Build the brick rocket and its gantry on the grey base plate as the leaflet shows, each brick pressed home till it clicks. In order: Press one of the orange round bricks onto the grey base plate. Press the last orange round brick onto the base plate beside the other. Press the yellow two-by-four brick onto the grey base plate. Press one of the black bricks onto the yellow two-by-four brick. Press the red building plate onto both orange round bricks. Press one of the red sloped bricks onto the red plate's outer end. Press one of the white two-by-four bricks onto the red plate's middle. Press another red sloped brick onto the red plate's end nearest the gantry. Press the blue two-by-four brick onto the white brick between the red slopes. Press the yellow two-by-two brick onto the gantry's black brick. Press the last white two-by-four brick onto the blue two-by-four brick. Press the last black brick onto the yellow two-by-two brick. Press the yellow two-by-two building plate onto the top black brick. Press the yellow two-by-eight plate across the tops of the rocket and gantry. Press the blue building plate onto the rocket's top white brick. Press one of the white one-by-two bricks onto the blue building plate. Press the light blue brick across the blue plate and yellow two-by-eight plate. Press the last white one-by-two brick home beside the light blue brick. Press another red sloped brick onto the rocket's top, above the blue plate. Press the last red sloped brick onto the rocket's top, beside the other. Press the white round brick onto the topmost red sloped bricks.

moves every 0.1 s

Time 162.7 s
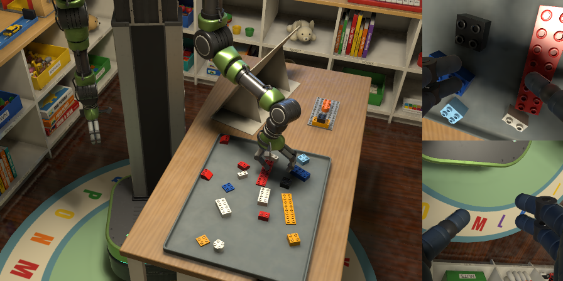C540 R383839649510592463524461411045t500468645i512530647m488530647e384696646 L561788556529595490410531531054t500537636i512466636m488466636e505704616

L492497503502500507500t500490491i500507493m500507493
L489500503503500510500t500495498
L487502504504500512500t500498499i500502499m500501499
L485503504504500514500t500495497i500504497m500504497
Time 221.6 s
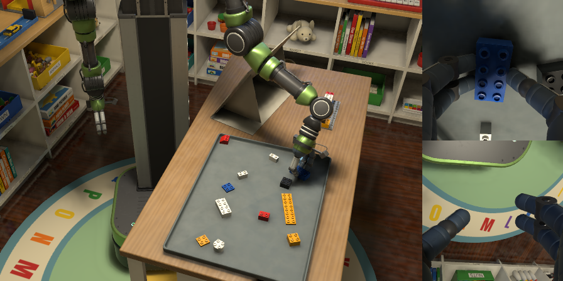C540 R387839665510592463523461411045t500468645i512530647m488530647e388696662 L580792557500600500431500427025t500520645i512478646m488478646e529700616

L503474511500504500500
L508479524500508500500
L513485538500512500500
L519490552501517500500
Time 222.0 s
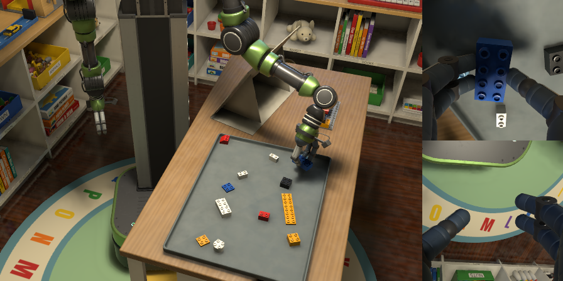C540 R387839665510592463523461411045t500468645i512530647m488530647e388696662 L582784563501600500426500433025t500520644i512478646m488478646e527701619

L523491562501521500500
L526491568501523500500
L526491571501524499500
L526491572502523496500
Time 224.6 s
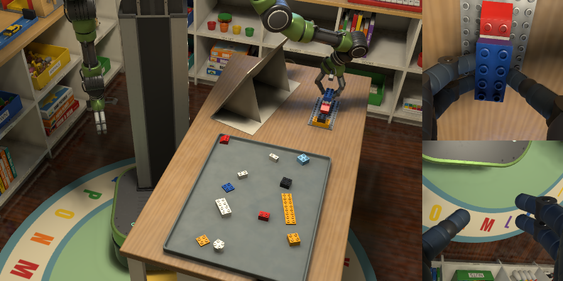C540 R387839665510592463523461411045t500468645i512530647m488530647e388696662 L619780655503600499406503535025t500520644i512478646m488478646e556690638

L500505500
L500505499
L500505499
L501504498
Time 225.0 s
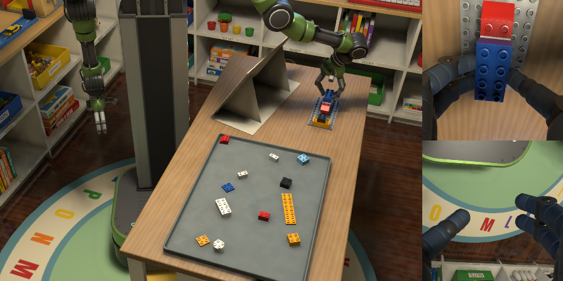C540 R387839665510592463523461411045t500468645i512530647m488530647e388696662 L620781655503600499406503534025t500520644i512478646m488478646e557689639

L500503500
L500502501t500475488i500523490m500523491
L499502501
L498503501
L498504500
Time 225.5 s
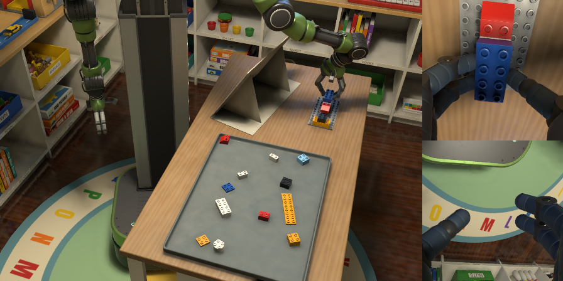C540 R387839665510592463523461411045t500468645i512530647m488530647e388696662 L620782655503600499406503534025t500520644i512478646m488478646e558688639

L499506499
L499510499
L499515499
L499519500
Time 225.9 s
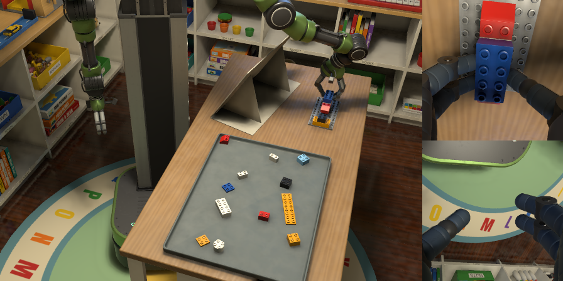C540 R387839665510592463523461411045t500468645i512530647m488530647e388696662 L620783655503600499406504534025t500520644i512478646m488478646e559688639

L499520499
L498519499t500473488i500521493m500521493
hold
hold
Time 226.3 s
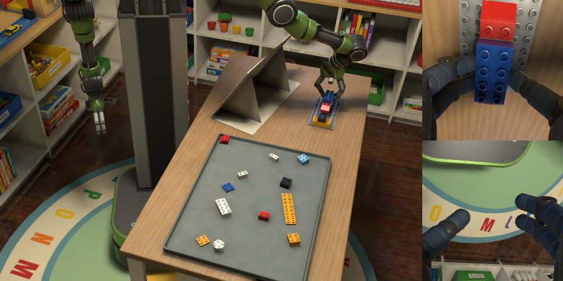C540 R386839665510592463523461411045t500468645i512530647m488530647e388696661 L620783655504600499406504534025t500521643i512479645m488479645e561686639

hold
hold
L499508499
L498500499t500480492i500516495m500516495
L498499499t500493498i500506499m500506499
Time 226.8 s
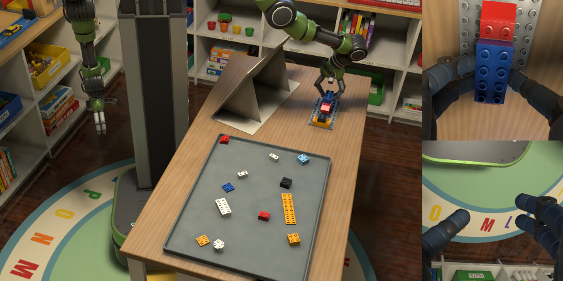C540 R387839665510592463523461411045t500468645i512530647m488530647e388696662 L620783655504600499406504534025t500521643i512478645m488478645e560687639

Lt500501500i500499500m500499500
L499500499t500502500i500499500m500499500
Lt500502500i500497500m500497500
hold
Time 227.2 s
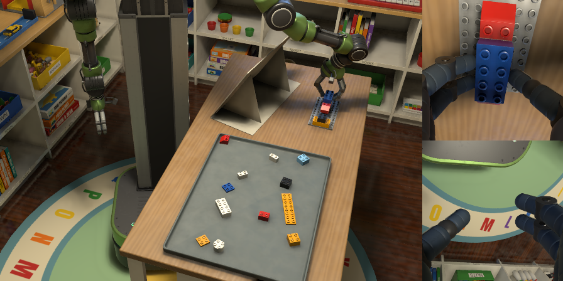C540 R387839665510592463523461411045t500468645i512530647m488530647e388696662 L620783655503600499406503534031t500524643i512476646m488476646e559688639

Lt500501500
hold
L500499500t500504500i500496500m500496500
L499489499t500506501i500495500m500495500
L498479497500500498500t500506502i500496501m500496501
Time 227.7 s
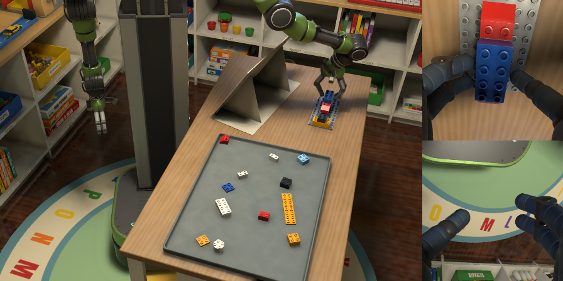C540 R387839665510592463523461411045t500468645i512530647m488530647e388696662 L620782655503600499406503534038t500528644i512472646m488472646e558688639

L493476487499498495500i500497501m500497501
L488480476499494491500t500502501
L482489460498487487500
L477496446497481485500t500501500
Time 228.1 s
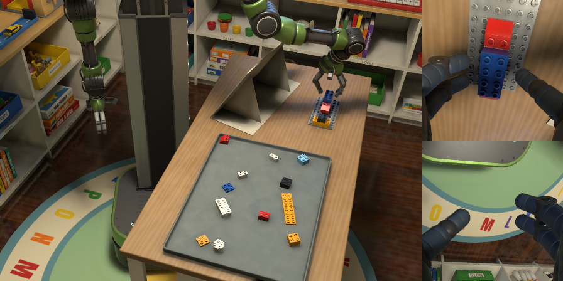C540 R387839665510592463523461411045t500468645i512530647m488530647e388696662 L617775649511599498405511528045t500531645i512470647m488469647e545696636

L473501436496474487500
L472503431496469492500
L471505429495466498500
L472506428495466504500
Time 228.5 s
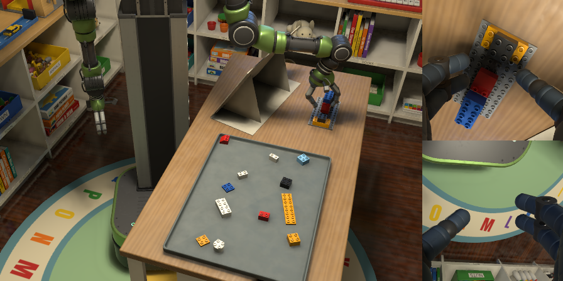C540 R387839665510592463523461411045t500468645i512530647m488530647e388696662 L609775628523597500403523497046t500532645i512469647m488469647e529701631

L472506427495469511500
L473506426495472515500
L472507426495474516500
L472507425496474513500
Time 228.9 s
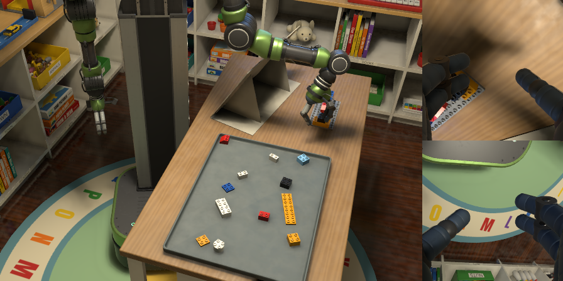C540 R387839665510592463523461411045t500468645i512530647m488530647e388696662 L599777605510599502407510465046t500532645i512469647m488469647e528701627

L470507424497473509500
L469506424497472505500
L469506424498471503500
L469506424498471501500
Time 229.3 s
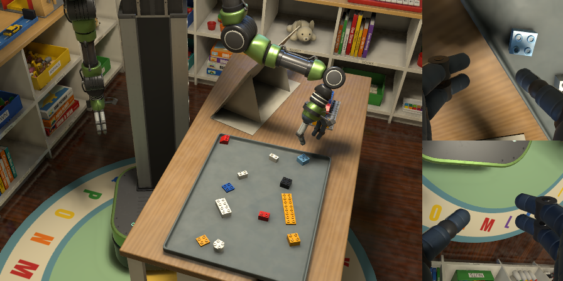C540 R387839665510592463523461411045t500468645i512530647m488530647e388696662 L589779581502600502421503439046t500532645i512469647m488469647e525701624

L470506424498470501500
L470507424498470501500
L470507424498470500500
L469507424498470500500
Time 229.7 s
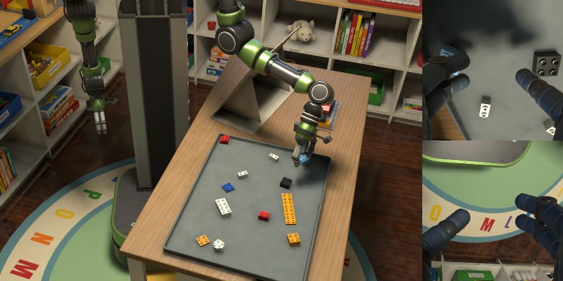C540 R387839665510592463523461411045t500468645i512530647m488530647e388696662 L579781557501600503445502416046t500532645i512469647m488469647e522702620

L470506424498470500500
L470506424498471500500
L471506425497471500500
L472506429497473500500
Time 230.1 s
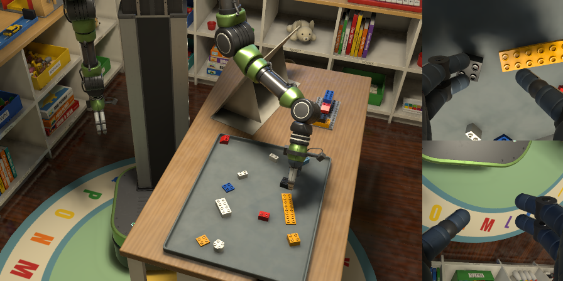C540 R387839665510592463523461411045t500468645i512530647m488530647e388696662 L569782534500600502475502403046t500532645i512469647m488469647e522700613

L476505438498476500500
L480504450498481500500
L487502468498488499500
L493501483
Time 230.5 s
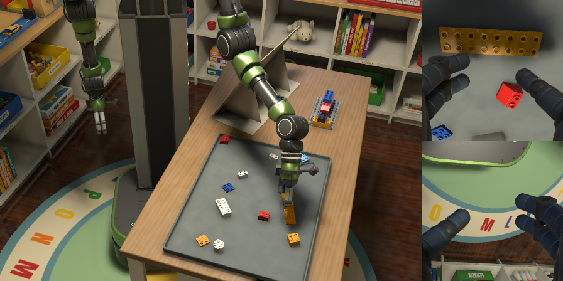C540 R387839665510592463523461411045t500468645i512530647m488530647e388696662 L562784516500600501498501400046t500532645i512469647m488469647e523698604

hold
hold
hold
hold
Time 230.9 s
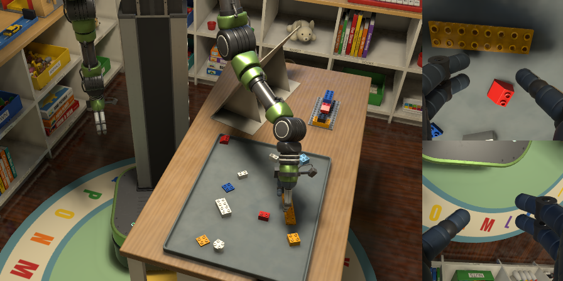C540 R387839665510592463523461411045t500468645i512530647m488530647e388696662 L561784515500600500499500400046t500532645i512469647m488469647e523698603

B503499502
B511494506
B523488513
B535482519
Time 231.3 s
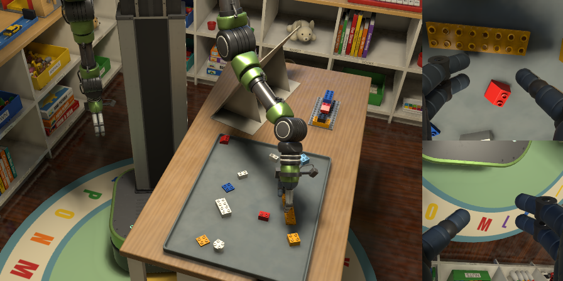C540 R385839659510592462525461412045t500468645i512530647m488530647e385696656 L562783513500600499501499400046t500532645i512469647m488469647e521698600

L498503495501500500500 B544478524
L498503495 B551475527
B554473530
B554473530
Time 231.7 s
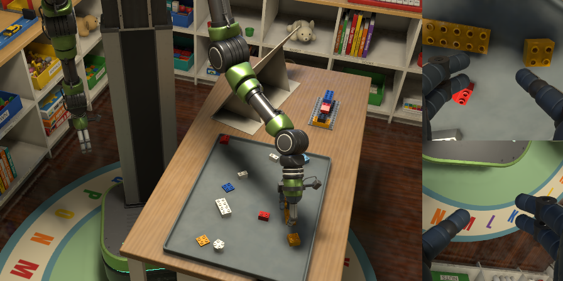C540 R375839630514592464532461414045t500468645i512530647m488530647e376696628 L563784499500600500509500400046t500532645i512469647m488469647e516698583

B551475528
B545478525
B536482521
B526487514
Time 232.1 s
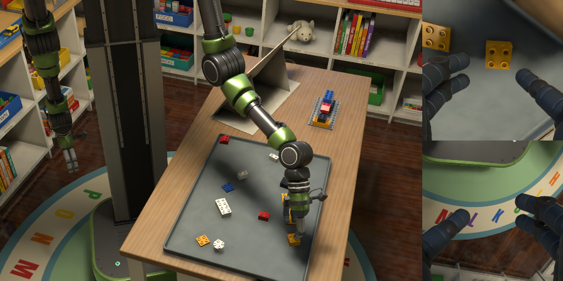C540 R368839604516592465539462416045t500468645i512530647m488530647e369696602 L566784487500600500517500401046t500532645i512469647m488469647e512698568

B514493507
hold
hold
hold
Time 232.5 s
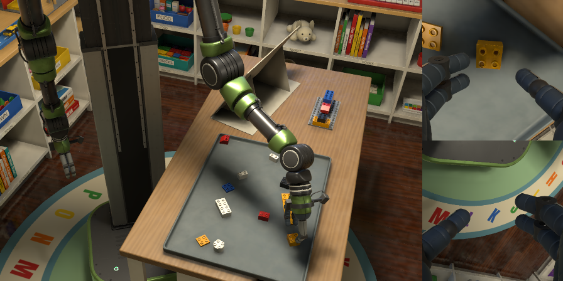C540 R367839600517592465540461417045t500468645i512530647m488530647e368696597 L566784486500600500518500402046t500532645i512469647m488469647e511698566

hold
hold
hold
hold
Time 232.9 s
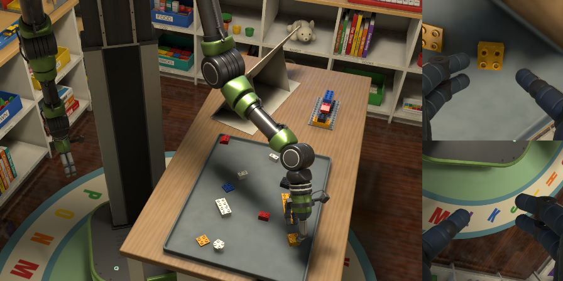C540 R367839600517592465540462417045t500468645i512530647m488530647e368696597 L566784486500600500518500402046t500532645i512469647m488469647e512698565

hold
hold
L498504500
L497508497
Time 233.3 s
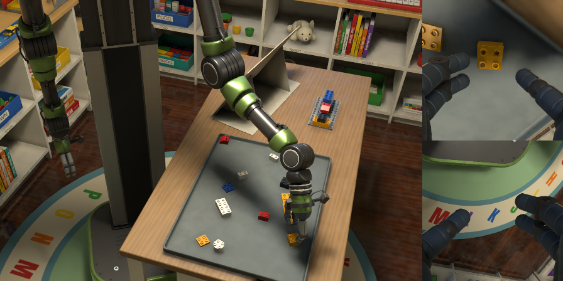C540 R367839600517592465540461417045t500468645i512530647m488530647e368696597 L566784486500600500518500402046t500532645i512469647m488469647e512698565

hold
L498505497
L499502499
hold
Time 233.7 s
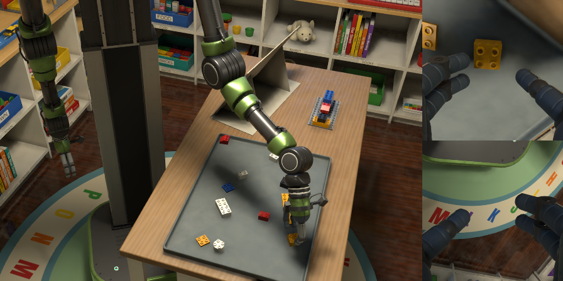C540 R367839600517592465540461417045t500468645i512530647m488530647e368696597 L565786485500600500518500402046t500532645i512469647m488469647e512697564

hold
hold
hold
L501501503
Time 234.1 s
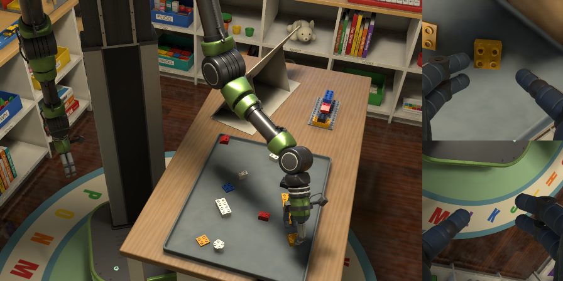C540 R367839600517592465540461417045t500468645i512530647m488530647e368696597 L565785485500600500518500402046t500532645i512469647m488469647e512697564

L502502505499499500500
L503505507
L502510507
L501515505500499500500
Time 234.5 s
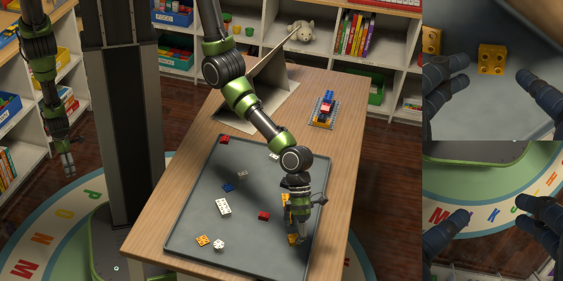C540 R367839600517592465540461417045t500468645i512530647m488530647e368696597 L566787487500600499519499402046t500532645i512469647m488469647e512698565

L501519502
L500519501
L500516500t500496500i500504500m500504500
L500512501t500488500i500512500m500512500
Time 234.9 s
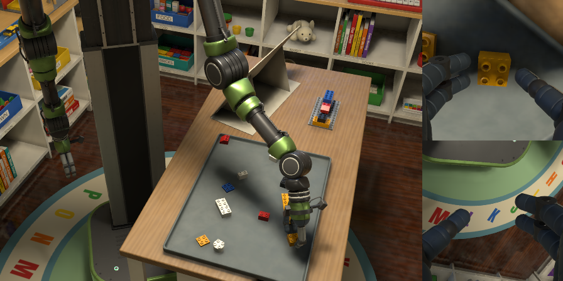C540 R367839600517592465540461417045t500468645i512530647m488530647e368696597 L566793487500600500520500402042t500530645i512471647m488471647e514696562

Lt500488500i500512500m500512500
L500504500t500488500i500512500m500512500
Lt500496499i500503499m500503499
Lt500485493i500511495m500511495
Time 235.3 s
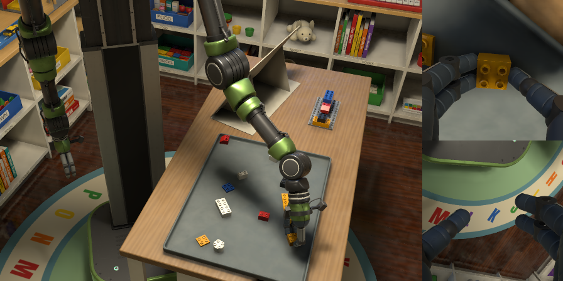C540 R367839600517592465540461417045t500468645i512530647m488530647e368696597 L566793487500600500520500402028t500523646i512478647m488478647e515696562

Lt500475487i500520491m500520491
Lt500473486i500522491m500522491
L500500501t500473487i500523491m500523491
L499491501t500474488i500524491
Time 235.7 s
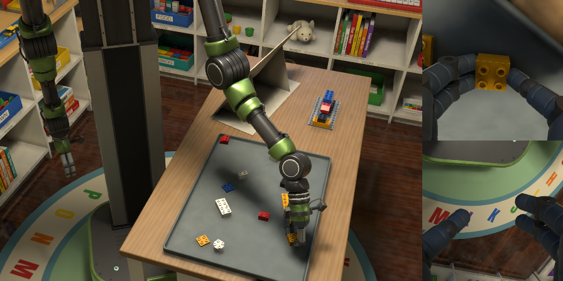C540 R367839600517592465540461417045t500468645i512530647m488530647e368696597 L566794487500600500520500402025t500521644i512478646m488478646e515696562

L500482502m500524491
L501475505500499500500
L503475512500497500500
L507481526500495500500
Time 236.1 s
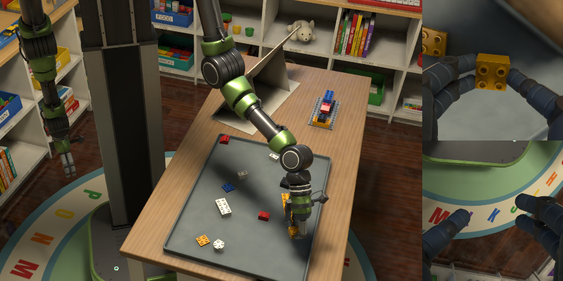C540 R367839600517592465540461417045t500468645i512530647m488530647e368696597 L567786489500600499522499402025t500521644i512478646m488478646e512698566

L511488541500492500500
L515494556501489500500
L518496567501486500500
L520496573501485500500
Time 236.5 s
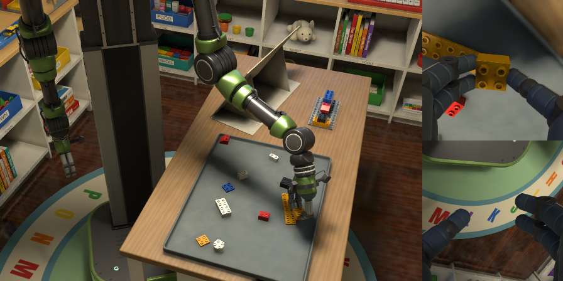C540 R367839600517592465540461417045t500468645i512530647m488530647e368696597 L573783506500600500533500406025t500521644i512478646m488478646e506701576

L521497576501485500500
L521497577501485500500
L521497577501485500500
L521497577501484500500
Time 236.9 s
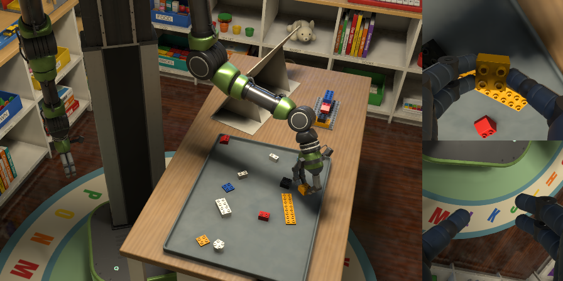C540 R367839600517592465540461417045t500468645i512530647m488530647e368696597 L580782531500600500549500413025t500521644i512478646m488478646e500703585

L521497577501484500500
L521498577501484500500
L521498577501485500500
L521498577502485501500
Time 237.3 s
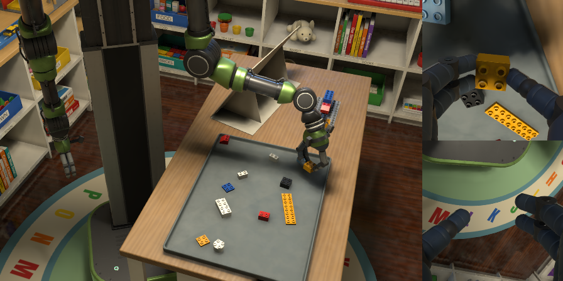C540 R367839600517592465540461417045t500468645i512530647m488530647e368696597 L588781555499600500563500423025t500521644i512478646m488478646e496703589

L522498577502485500500
L522498578502484500500
L522498578501484500500
L522498578501484500500
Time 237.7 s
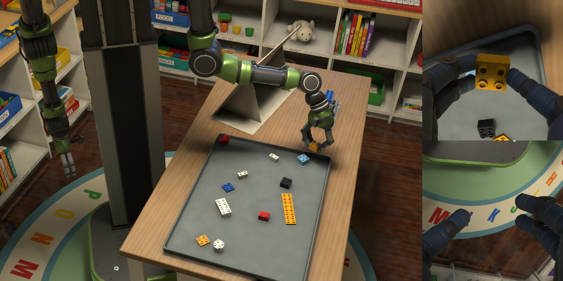C540 R367839600517592465540461417045t500468645i512530647m488530647e368696597 L595780580499600500576501435025t500521644i512478646m488478646e499703590

L522498577501484501500
L522498577502485501500t500475489i500524490m500524490
L522498577502485501500
L522498577501485500500
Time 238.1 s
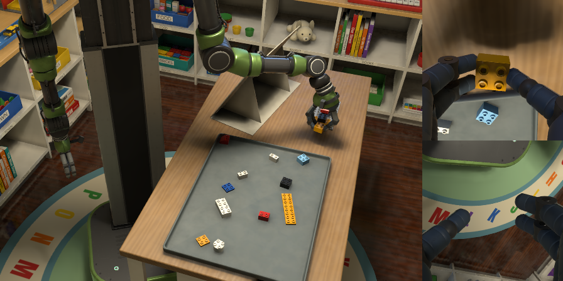C540 R367839600517592465540461417045t500468645i512530647m488530647e368696597 L603779605497600500586502449025t500521644i512478646m488478646e507702594

L521498574501485500500
L518498566501486500500
L515500555501489500500
L510505540501492500500
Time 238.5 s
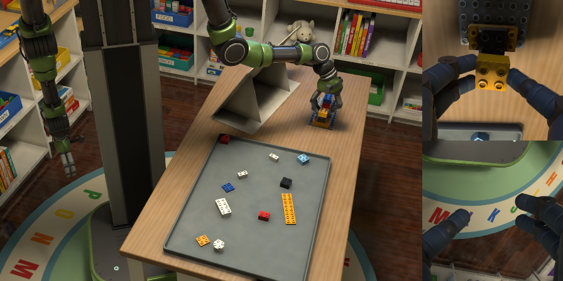C540 R367839600517592465540461417045t500468645i512530647m488530647e368696597 L610779625497600500593503462025t500521644i512478646m488478646e517699600

L506511526501495500500
L503510513
hold
L500503501
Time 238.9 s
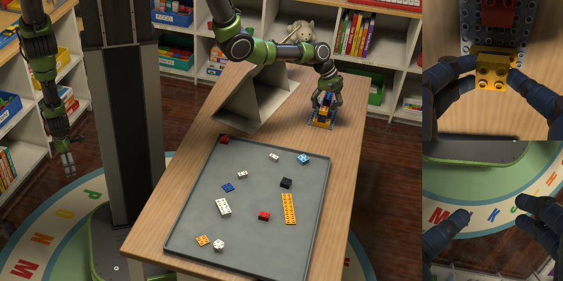C540 R367839600517592465540461417045t500468645i512530647m488530647e368696597 L611781630497600501594503465025t500521644i512478646m488478646e521698603

hold
hold
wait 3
L499500498
hold
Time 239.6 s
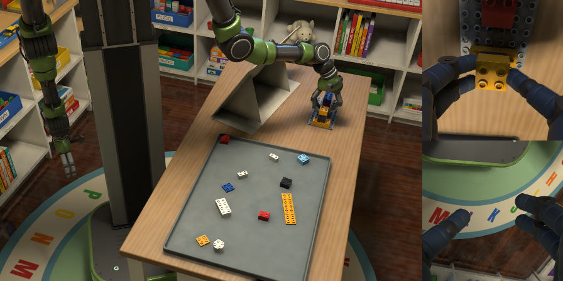C540 R367839600517592465540461417045t500468645i512530647m488530647e368696597 L611781630497600501594503465025t500521644i512478646m488478646e521698603

hold
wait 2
L499501497
L498501495501500500500
L498501494502500500500
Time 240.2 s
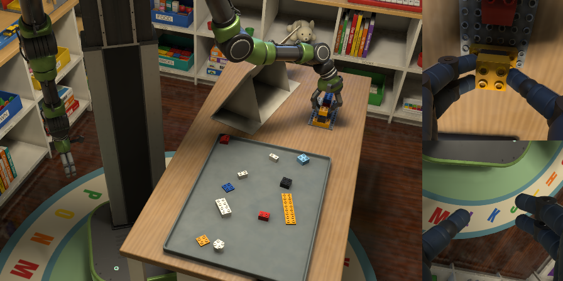C540 R367839600517592465540461417045t500468645i512530647m488530647e368696597 L611781629497600501594503465025t500521644i512478646m488478646e521698603

L498501494
hold
L499500498501500500500
hold
